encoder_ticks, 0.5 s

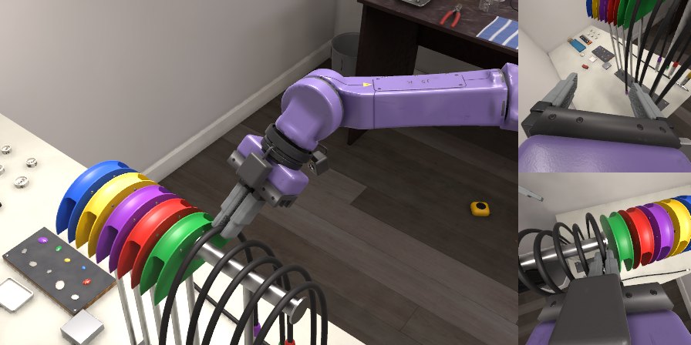R joints 155 44 31 96 141 60 103, 566 -189 1268, 33 56 -76, 94 -28 20, 9. L joints 169 12 13 134 -46 28 156, 517 90 1198, 73 -52 -45, -68 -59 -42, 94. Torso joints 840. Camera 205 318 1916, 39 -64 -66, -85 -52 0
3808,2547,2406,3142,3653,2728,3214,9,3974,2184,2196,3574,1529,2368,3827,94,840

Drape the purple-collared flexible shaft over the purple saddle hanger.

3722,2505,2517,2945,3598,2881,3171,0,3973,2184,2195,3575,1528,2370,3826,94,841
